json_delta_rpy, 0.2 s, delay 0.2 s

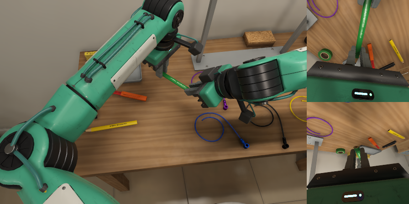R 570 202 128, 45 44 -77, -70 72 0, 13. L 647 279 125, 1 0 -100, -70 71 0, 13. Camera 264 332 617, 49 -3 -87, -10 -99 -2

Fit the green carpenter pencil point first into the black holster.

{"right": {"grip": 0.00}, "left": {"grip": 0.36}}
